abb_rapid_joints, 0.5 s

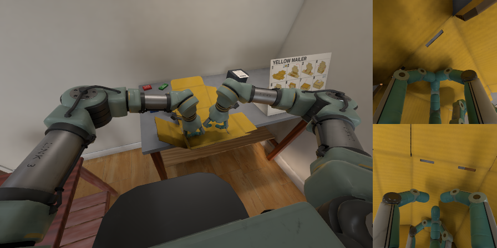R joints 82 53 -85 116 -139 101 50, 497 -251 34, 25 1 -97, -93 30 -24, 24, tips 0 -21 134, 18 10 133, -16 11 133. L joints 92 -3 -104 84 -114 75 61, 482 -150 4, 11 -22 -97, 99 -10 14, 0, tips 0 9 134, 6 -4 132, -6 -3 134. Torso joints 268. Base. Camera 101 -19 504, 67 -15 -73, -22 -97 0
T_ROB_R: MoveAbsJ [82.5,52.5,-85.4,116.2,-138.8,100.8,50.1], vmax, fine, tool0;
T_ROB_R: g_MoveTo 24.4;
T_ROB_R: Set_thumb [0.0,-20.6,133.5];
T_ROB_R: Set_index [17.9,9.9,132.7];
T_ROB_R: Set_middle [-16.2,10.9,132.6];
T_ROB_L: MoveAbsJ [91.8,-2.6,-103.6,84.1,-114.0,74.5,60.8], vmax, fine, tool0;
T_ROB_L: g_MoveTo 0.0;
T_ROB_L: Set_thumb [0.0,8.8,133.7];
T_ROB_L: Set_index [6.2,-3.8,132.1];
T_ROB_L: Set_middle [-6.1,-2.8,133.9];
Set_torso [268.3];
Set_base [0.0,0.0,0.0];

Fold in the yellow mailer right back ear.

T_ROB_R: MoveAbsJ [86.6,56.3,-78.7,107.1,-126.1,102.5,43.0], vmax, fine, tool0;
T_ROB_R: g_MoveTo 46.2;
T_ROB_R: Set_thumb [0.0,-30.5,133.2];
T_ROB_R: Set_index [27.6,16.0,132.8];
T_ROB_R: Set_middle [-26.6,15.9,132.9];
T_ROB_L: MoveAbsJ [90.6,-2.5,-103.9,83.8,-114.8,73.3,61.1], vmax, fine, tool0;
T_ROB_L: Set_thumb [0.0,5.7,132.0];
T_ROB_L: Set_index [4.2,-2.5,131.0];
T_ROB_L: Set_middle [0.0,-0.5,130.9];
Set_base [0.0,-0.1,0.0];
